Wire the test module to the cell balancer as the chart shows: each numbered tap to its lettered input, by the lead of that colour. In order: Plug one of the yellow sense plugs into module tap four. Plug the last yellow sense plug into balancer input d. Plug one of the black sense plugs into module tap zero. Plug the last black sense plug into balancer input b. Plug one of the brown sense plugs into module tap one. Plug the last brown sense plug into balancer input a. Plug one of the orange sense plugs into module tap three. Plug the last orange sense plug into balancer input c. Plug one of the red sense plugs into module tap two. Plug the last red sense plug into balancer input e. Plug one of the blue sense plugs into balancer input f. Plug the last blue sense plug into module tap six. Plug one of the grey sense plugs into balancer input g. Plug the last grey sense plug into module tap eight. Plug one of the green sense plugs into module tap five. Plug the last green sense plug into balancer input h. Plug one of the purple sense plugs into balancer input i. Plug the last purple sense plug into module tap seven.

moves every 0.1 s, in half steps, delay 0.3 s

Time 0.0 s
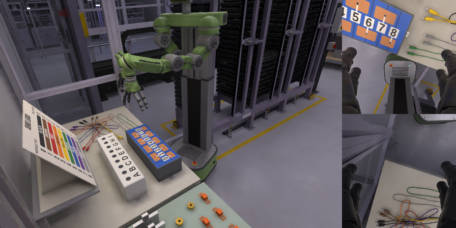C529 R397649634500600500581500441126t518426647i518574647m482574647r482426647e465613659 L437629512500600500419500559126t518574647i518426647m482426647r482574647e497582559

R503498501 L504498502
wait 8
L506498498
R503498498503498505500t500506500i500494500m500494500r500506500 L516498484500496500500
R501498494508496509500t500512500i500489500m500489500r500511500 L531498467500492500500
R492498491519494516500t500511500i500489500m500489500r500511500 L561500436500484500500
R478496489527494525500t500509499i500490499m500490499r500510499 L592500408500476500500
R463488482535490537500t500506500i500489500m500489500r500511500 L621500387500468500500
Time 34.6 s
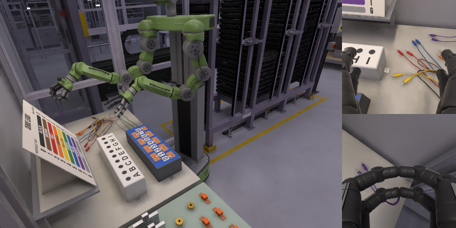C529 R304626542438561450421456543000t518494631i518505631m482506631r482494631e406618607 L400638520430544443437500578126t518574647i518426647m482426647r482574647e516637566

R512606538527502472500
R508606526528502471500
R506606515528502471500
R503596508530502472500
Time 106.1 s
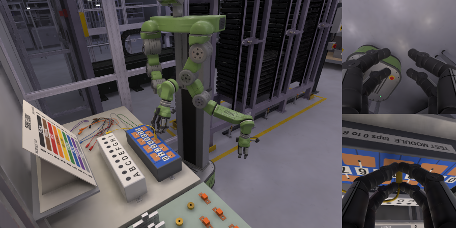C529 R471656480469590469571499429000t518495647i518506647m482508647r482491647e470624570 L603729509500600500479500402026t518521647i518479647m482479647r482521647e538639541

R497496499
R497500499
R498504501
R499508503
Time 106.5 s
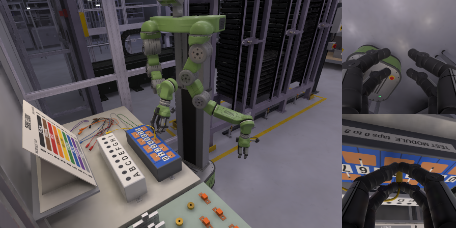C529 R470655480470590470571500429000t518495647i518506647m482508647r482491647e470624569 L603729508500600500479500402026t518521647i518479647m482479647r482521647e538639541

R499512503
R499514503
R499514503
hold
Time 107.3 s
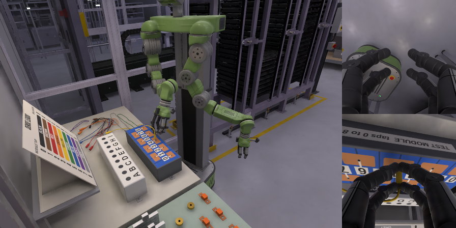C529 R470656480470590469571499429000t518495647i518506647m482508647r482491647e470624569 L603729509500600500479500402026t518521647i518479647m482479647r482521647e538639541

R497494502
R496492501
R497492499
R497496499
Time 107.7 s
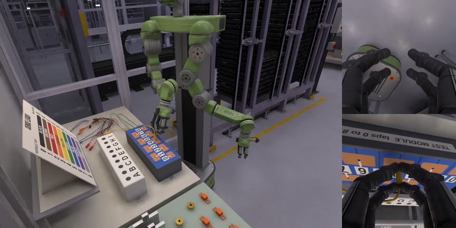C529 R470656480470590469571500429000t518495647i518506647m482508647r482491647e470624569 L603729509500600500479500402026t518521647i518479647m482479647r482521647e538639541

R497500499
R498506501
R499508503
R499512503
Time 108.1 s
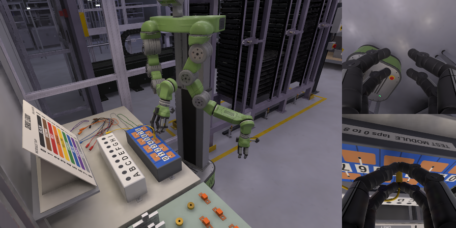C529 R470655479470590470571500429000t518495647i518506647m482508647r482492647e470623569 L603729508500600500479500402026t518521647i518479647m482479647r482521647e538639541

R499514503
R499514503
hold
hold
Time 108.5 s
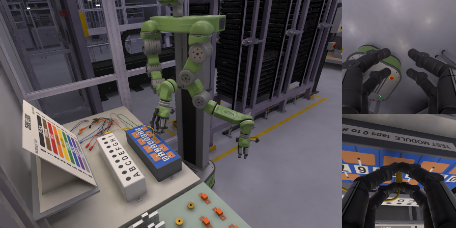C529 R470656479470590469571500429000t518495647i518506647m482508647r482492647e470624569 L603729509500600500479500402026t518521647i518479647m482479647r482521647e538639541

hold
hold
R497502502
R497490502
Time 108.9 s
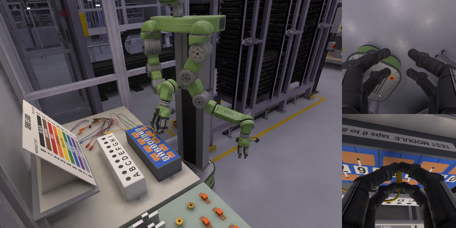C529 R470656479469590469571500429000t518495647i518506647m482508647r482492647e470624569 L603729509500600500479500402026t518521647i518479647m482479647r482521647e538639541

R497476502
R498464501
R499464503
R499468503
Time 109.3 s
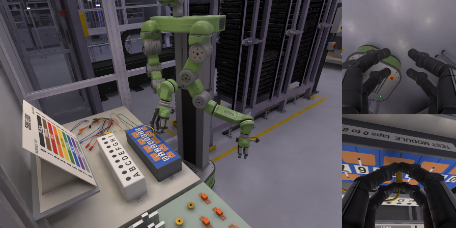C529 R470655479470590470571500429000t518495647i518506647m482505646r482494646e470623568 L603729508500600500479500402026t518521647i518479647m482479647r482521647e538639541

R499482503
Rt500504498i500494497m500496498r500503498
Rt500503498m500497498
Ri500494497
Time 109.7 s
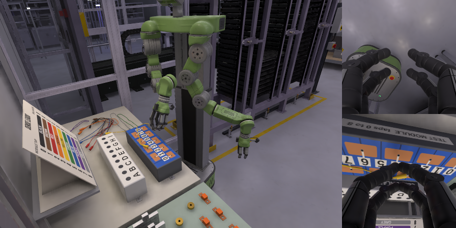C529 R470649479470590470571500429000t518495647i518506647m482505646r482494646e470621567 L603729508500600500479500402026t518521647i518479647m482479647r482521647e538639541

Rt500503498i500494497
Rr500504499
Ri500495498
hold
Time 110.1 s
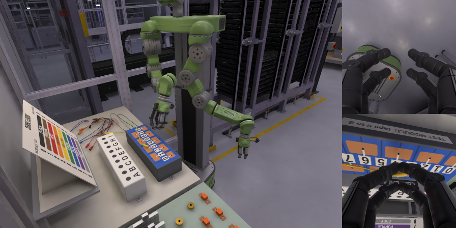C529 R470648479470590470571500429000t518494647i518506647m482506646r482493646e470620567 L603729508500600500479500402026t518521647i518479647m482479647r482521647e538639541

hold
hold
hold
Rt500503499
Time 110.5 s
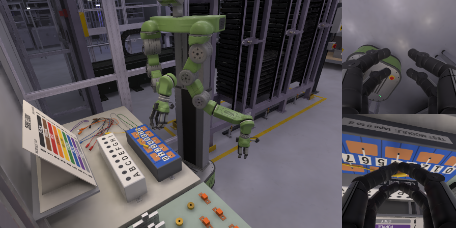C529 R470648479470590470571500429000t518494646i518506647m482506646r482493646e470620567 L603729508500600500479500402026t518521647i518479647m482479647r482521647e538639541

Ri500496498m500497499
hold
Rt500503498r500503498
hold
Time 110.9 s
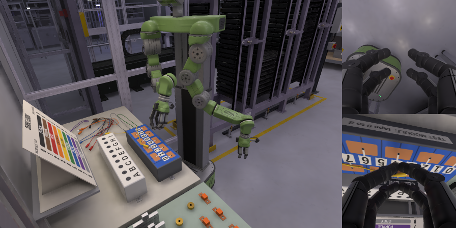C529 R470648479470590470571500429000t518493646i518506647m482506646r482493646e470620567 L603729508500600500479500402026t518521647i518479647m482479647r482521647e538639541

hold
Rt500502499r500503499
hold
hold
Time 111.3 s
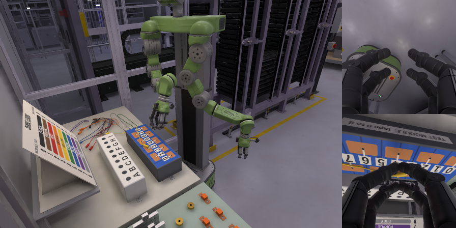C529 R470648479470590470571500429000t518494646i518506647m482507646r482493646e470620567 L603729508500600500479500402026t518521647i518479647m482479647r482521647e538639541

hold
hold
hold
hold
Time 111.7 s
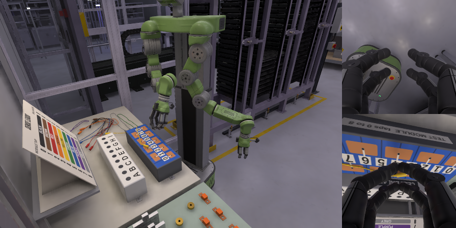C529 R470648479470590470571500429000t518493646i518506647m482506646r482493646e470620567 L603729508500600500479500402026t518521647i518479647m482479647r482521647e538639541

hold
Rm500496499r500504499
hold
R499498503502502499500t500501499i500498499m500497499r500502499
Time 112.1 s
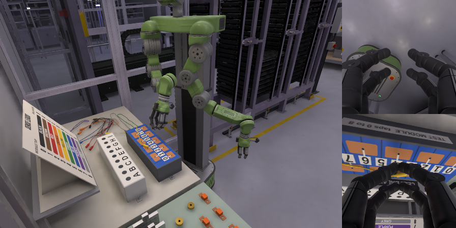C529 R470648479470590470571500429000t518493646i518506647m482506646r482493646e470620567 L603729508500600500479500402026t518521647i518479647m482479647r482521647e538639541

R499498503505506497500t500495500i500504500m500503500r500497500
R498496501509512489500t500490500i500511500m500509500r500491500
R498494497515520480500t500489500i500513500m500510500r500490500
R494490492521530474500i500509501r500493501
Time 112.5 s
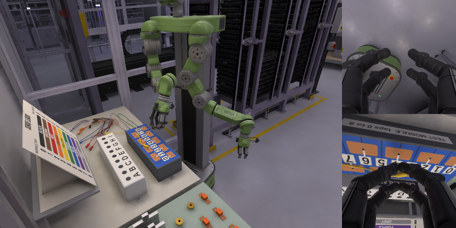C529 R470648479470591472570500428000t518492646i518507646m482507646r482493646e470619566 L603729508500600500479500402026t518521647i518479647m482479647r482521647e538639541

R490492490523536467500t500498500
R489494488523538462500i500501500
R486494487522538461500i500499500
R485496489518538459500t500501501e463456460
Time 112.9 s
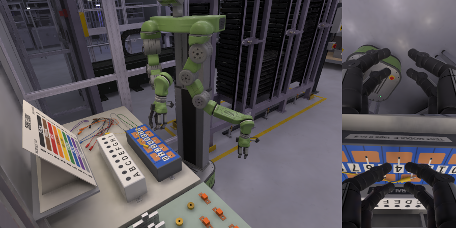C529 R469647478481597486557500418020t518481646i518518647m482516646r482484646e469613560 L603729508500600500479500402026t518521647i518479647m482479647r482521647e538639541

R482498488515540458500i500499500e457472469
R482502488511540456500e451482475
R479502488508538455500t500501500
R478506489504538456500t500501500i500499500m500499501r500501500
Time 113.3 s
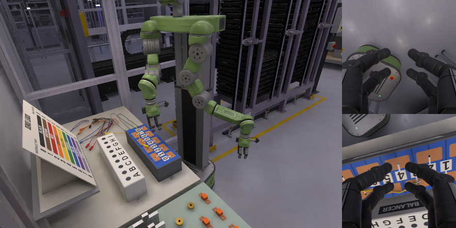C529 R467647476508600503532500405019t518482646i518517647m482517646r482483647e462601550 L603729508500600500479500402026t518521647i518479647m482479647r482521647e538639541

R476506487501538456500
R475508488499538457500m500499500
R472508488497538456500
R473510489492538457500
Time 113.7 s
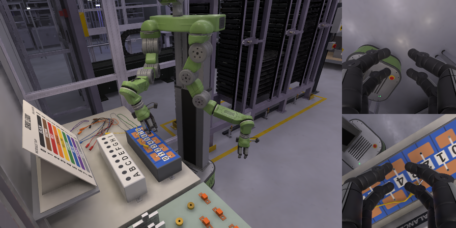C529 R464648472539592502504500400017t518484647i518517647m482516647r482484647e453598547 L603729508500600500479500402026t518521647i518479647m482479647r482521647e538638541

R472510490489538456500
R473512492486538459500
R473514492484538460500
R475516493484536463500
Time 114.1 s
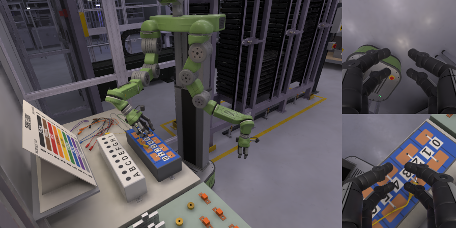C529 R459649468566573482474500404017t518484647i518516647m482516646r482484647e442605553 L603729508500600500479500402026t518521647i518479647m482479647r482521647e538638540

R477516494483532468500
R479514495484526477500
R482514495490516485500
R488508496494508492500
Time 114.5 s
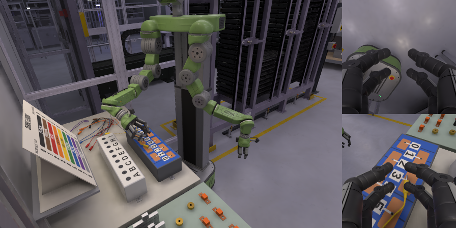C529 R454652465575550457450500413017t518484647i518516647m482516646r482484647e440614562 L603729508500600500479500402026t518521647i518479647m482479647r482521647e538638540

R494502499
hold
hold
hold
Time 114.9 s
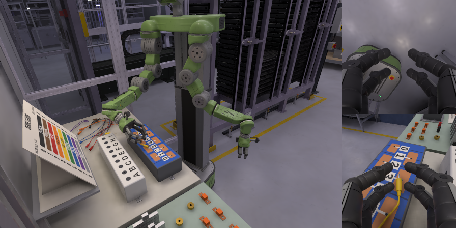C529 R451654464575543449444500417017t518484647i518516647m482516646r482484647e439617564 L603729508500600500479500402026t518521647i518479647m482479647r482521647e538638540

hold
hold
R501498502
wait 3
R501508504
R501520504499500498500
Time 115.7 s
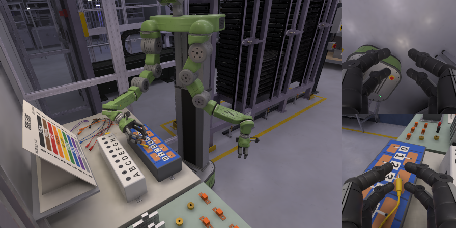C529 R451654464575543449443500418017t518484647i518516647m482516646r482484647e439617564 L603729508500600500479500402026t518521647i518479647m482479647r482521647e538638540

R501530504
R499532503
R499526503
R499518503
hold
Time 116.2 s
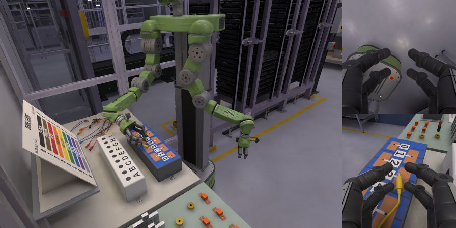C529 R451658464575542449444500417017t518484647i518516647m482516646r482484647e439619564 L603729508500600500479500402026t518521647i518479647m482479647r482521647e538638540

hold
Rt500503500i500496500m500498500r500503500
Rt500505500i500494500m500495500r500506500
Rt500505500i500494500
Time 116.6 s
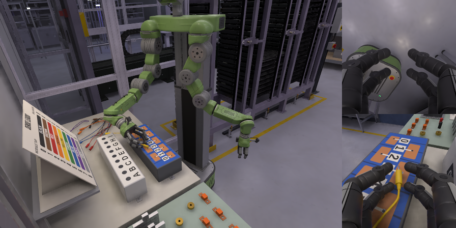C529 R451661464575542449444500417017t518484647i518516647m482515646r482484647e439619564 L603729508500600500479500402026t518521647i518479647m482479647r482521647e538638540

Rt500505500i500494500m500495500r500507500
Rt500505500i500494500m500495500r500507499
Rt500505500i500494500m500495500r500507499
Rt500501499i500498499m500498499r500504498
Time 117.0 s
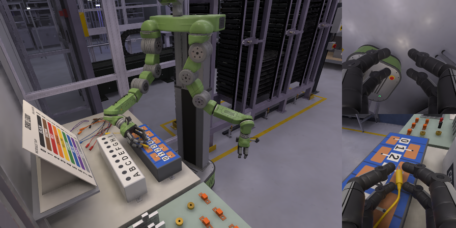C529 R451661464575542449443500418008t518488647i518512647m482512647r482487647e439619564 L603729508500600500479500402026t518521647i518479647m482479647r482521647e538638540

Rt500503498i500494497m500493497r500509496
Rt500507496i500489494m500489494r500514493
Rt500508496i500488494m500487494r500516493
Rt500502499i500497498m500496498r500507497
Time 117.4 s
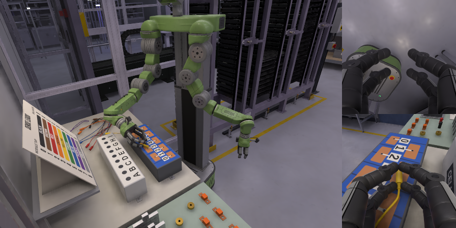C529 R451661464575542449443500418000t518493647i518507647m482510647r482489648e439619564 L603729508500600500479500402026t518521647i518479647m482479647r482521647e538638540

Rt500505498i500492496m500491496r500512495
Rt500509496i500487493m500485493r500517492
hold
hold
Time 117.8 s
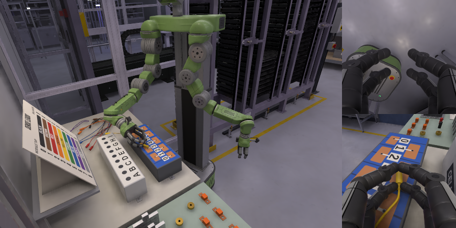C529 R451661464575542449443500418000t518493646i518505646m482509646r482491647e439619564 L603729508500600500479500402026t518521647i518479647m482479647r482521647e538638540

Ri500487494
hold
R505496504501498502500
R510488508503496505500
R520478511506488513500
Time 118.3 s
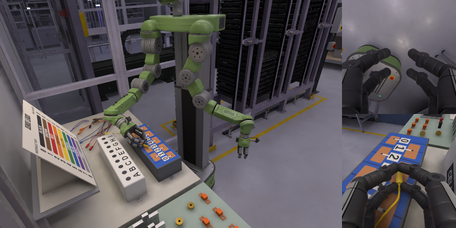C529 R451661464575542449443500418000t518494646i518505645m482509646r482491647e439619564 L603729508500600500479500402026t518521647i518479647m482479647r482521647e538638540

R527468515511478519500
R534464518514470527500
R539462517517466535500
R537462515516464540500
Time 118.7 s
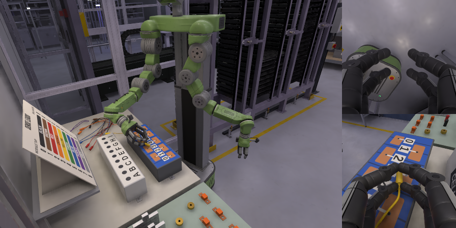C529 R454659466575548455448500414000t518494646i518505646m482509646r482491647e440618564 L603729508500600500479500402026t518521647i518479647m482479647r482521647e538638540

R536464517514462541500
R535466519511462541500
R534468521510462542500
R532472519505462543500
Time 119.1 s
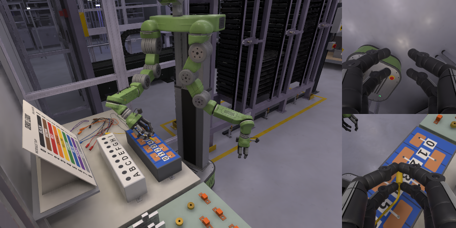C529 R461652470568570478470499405000t518494646i518505646m482509646r482491647e443610557 L603729508500600500479500402026t518521647i518479647m482479647r482521647e538638540

R530476518502460545500
R528480520499460544500
R524482517496460544500
R521488517493460543500
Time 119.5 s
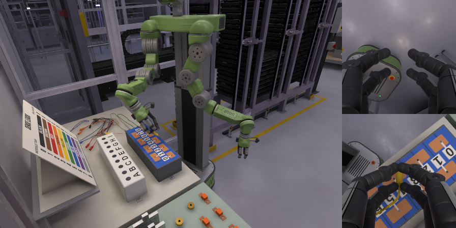C529 R468647474547588498497499400000t518494646i518505646m482509646r482491647e450601551 L603729508500600500479500402026t518521647i518479647m482479647r482521647e538638540

R517492515490460546500
R510498515485460545500
R507504514482460544500e541550528 Le500498500
R503506515480460541500e523534516 Le498506501
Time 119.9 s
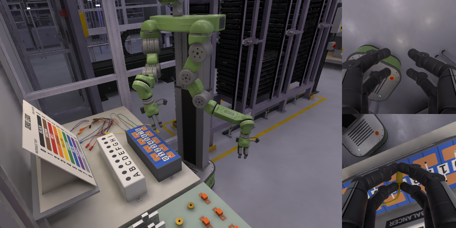C529 R472645477516599504526500403000t518494646i518505646m482509646r482491647e459598550 L603729508500600500479500402026t518521647i518479647m482479647r482521647e538638540

R502508513477460540500
R499508513475462537500
R499510513476466531500
R497508509483476521500
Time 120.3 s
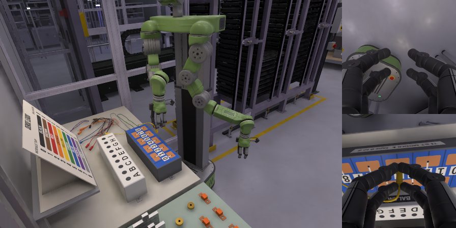C529 R472646479483598488556500417000t518494646i518505646m482509646r482492647e469607559 L603729508500600500479500402026t518521647i518479647m482479647r482521647e538639541

R496510508489486512500
R496506505
R498504504498498501500
hold
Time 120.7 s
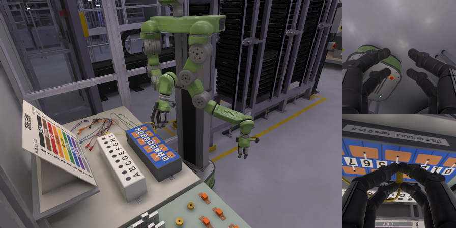C529 R471647480471591471570500429000t518494646i518505646m482509646r482492647e470617567 L603729509500600500479500402026t518521647i518479647m482479647r482521647e538639541

hold
R501510504
R502520506498500501500
R502528506
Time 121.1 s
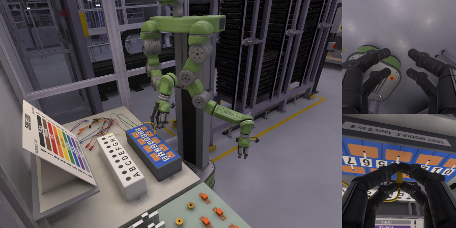C529 R471648480471591471571500429000t518494646i518505646m482509646r482492647e470618568 L603729508500600500479500402026t518521647i518479647m482479647r482521647e538639541

R501528504
R501524504
R499514503
R501510502
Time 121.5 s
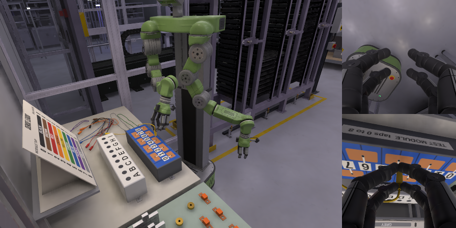C529 R471653481470591470571500429000t518494646i518505646m482509646r482492647e470621570 L603729508500600500479500402026t518521647i518479647m482479647r482521647e538639541

R499512503
R499512503
R499512503
hold
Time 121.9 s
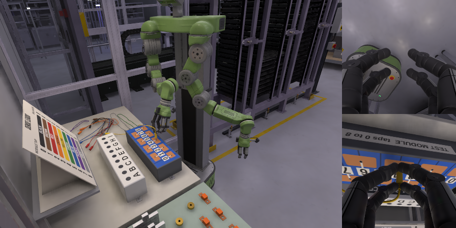C529 R471656481470591470571500429000t518494646i518505646m482509646r482492647e470622570 L603729508500600500479500402026t518521647i518479647m482479647r482521647e538639541

hold
hold
hold
R497506499t500510495i500484492m500483492r500518491
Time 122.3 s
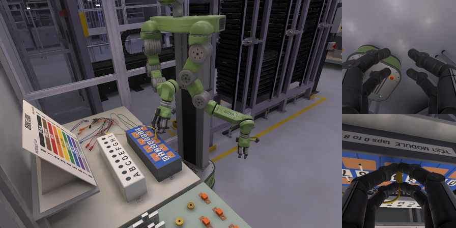C529 R471657481470590470571500429000t518494646i518505646m482509646r482492646e470622571 L603729509500600500479500402026t518521647i518479647m482479647r482521647e538639541

R496508501t500513493i500480489m500478489r500523488
R494508499
R494510499t500514493i500480489m500478488r500523488
R497508499
R498510501
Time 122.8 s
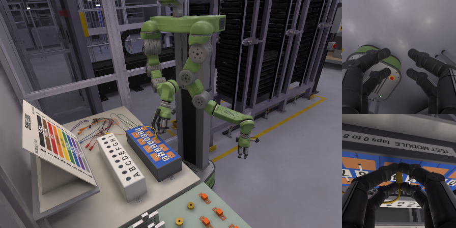C529 R471657481470590469571500429000t518494645i518505645m482509646r482492646e470622571 L603729509500600500479500402026t518521647i518479647m482479647r482521647e538639541

R499516503t500513493
R499522503
R498530504
R497534502
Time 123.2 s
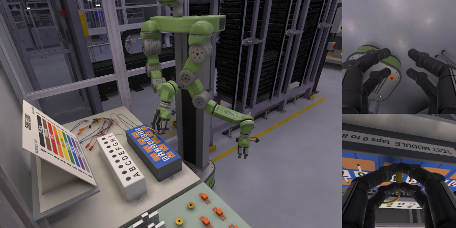C529 R471659480470590469571500429000t518494645i518505645m482509646r482492646e470623571 L603729509500600500479500402026t518521647i518479647m482479647r482521647e538639541

R498526501m500478489
Rt500508496i500486493m500485493r500516493
Rt500504499i500493497m500491497r500510497
Rt500503498i500494497m500492497r500509497
